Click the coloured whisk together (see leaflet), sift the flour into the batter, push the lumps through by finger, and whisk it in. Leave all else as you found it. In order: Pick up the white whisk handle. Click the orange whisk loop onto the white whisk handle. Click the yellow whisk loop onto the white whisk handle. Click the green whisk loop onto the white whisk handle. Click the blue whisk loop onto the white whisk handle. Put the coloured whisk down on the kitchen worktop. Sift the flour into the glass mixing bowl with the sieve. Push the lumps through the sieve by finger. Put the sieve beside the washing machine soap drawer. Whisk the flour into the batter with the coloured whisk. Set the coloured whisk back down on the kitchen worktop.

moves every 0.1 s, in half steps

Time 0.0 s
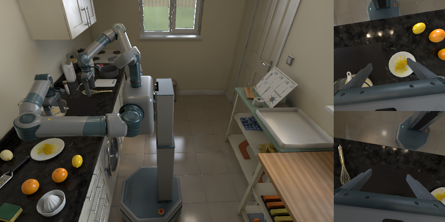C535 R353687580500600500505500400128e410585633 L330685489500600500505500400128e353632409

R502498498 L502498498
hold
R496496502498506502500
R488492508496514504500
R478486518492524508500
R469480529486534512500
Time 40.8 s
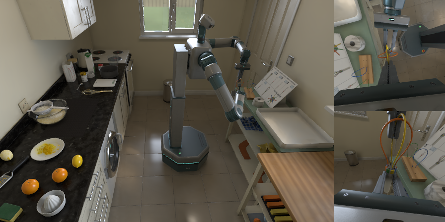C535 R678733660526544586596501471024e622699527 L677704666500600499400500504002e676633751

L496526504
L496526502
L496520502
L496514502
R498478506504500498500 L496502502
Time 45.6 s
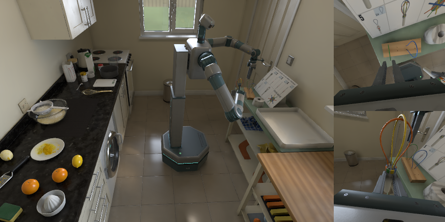C535 R678732661527543586596500471024e622699527 L718716707500600500484500401021e666638774

L498558500
L498548500
L496538500
L498524500
L498514500
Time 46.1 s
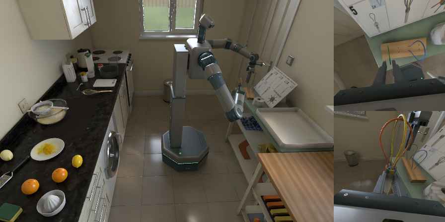C535 R678732661527543586596500471024e622699527 L718726707500600500484500401021e666644773

hold
hold
hold
L498498502500500500479
hold
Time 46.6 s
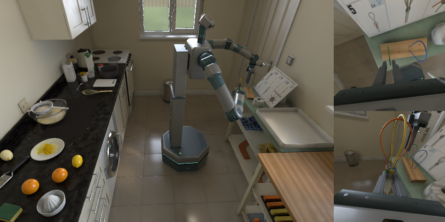C535 R678732661527543586596500471024e622699527 L718727706500600500484500401006e666645773

hold
hold
L496498500
hold
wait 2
L498490500
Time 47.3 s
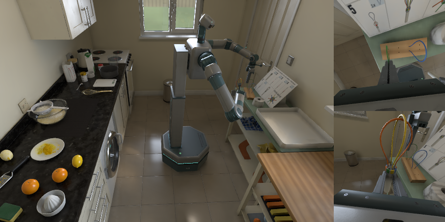C535 R678732661527543586596500471024e622699527 L718727706500600500484500401002e666645773

L498478500
L496460500
L492444496500498500500
L484430484500492500500
L471420471500486500500
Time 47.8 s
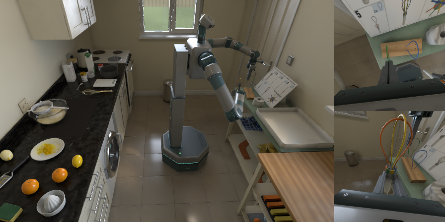C535 R678732661527543586596500471024e622699527 L717718706500600500486500401002e666640774

L457412455500478500500e512450484
L447406443500472500500e512444478
L441404437500470502500
L439404435500468502500
L439404435500468502500
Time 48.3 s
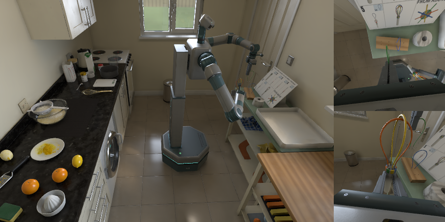C535 R678732661527543586596500470024e622700527 L705696692501600500509500400002e668628770

L439404435500468502500
L439404435500468502500
L437404435500468502500
L437404433500468502500
L437404435500468500500
